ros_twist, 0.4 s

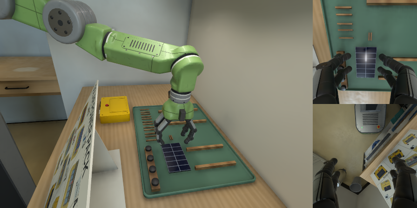R 378 -91 1057, 0 0 -100, 0 100 0, 126, tips 18 -74 147, 18 74 147, -18 74 147, -18 -74 147. L 518 465 866, -4 1 -100, 66 75 -2, 66, tips 18 41 147, 18 -41 146, -18 -41 146, -18 41 147. Base. Camera 736 78 1237, -53 69 -49, 78 63 5

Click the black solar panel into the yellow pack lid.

right_twist: {linear: {x: 0.000, y: -0.001, z: 0.000}, angular: {x: 0.00, y: 0.00, z: 0.00}}
right_gripper: {position: 0.126}
right_thumb: {thumb_x: 0.000, thumb_y: 0.000, thumb_z: 0.000}
right_index: {index_x: 0.000, index_y: 0.000, index_z: 0.000}
right_middle: {middle_x: 0.000, middle_y: 0.000, middle_z: 0.000}
right_ring: {ring_x: 0.000, ring_y: 0.000, ring_z: 0.000}
left_twist: {linear: {x: 0.061, y: -0.050, z: -0.012}, angular: {x: -0.03, y: -0.06, z: 0.03}}
left_gripper: {position: 0.066}
left_thumb: {thumb_x: 0.000, thumb_y: 0.000, thumb_z: 0.000}
left_index: {index_x: 0.000, index_y: 0.000, index_z: 0.000}
left_middle: {middle_x: 0.000, middle_y: 0.000, middle_z: 0.000}
left_ring: {ring_x: 0.000, ring_y: 0.000, ring_z: 0.000}
cmd_vel: {linear: {x: 0.000, y: 0.000}, angular: {z: 0.000}}
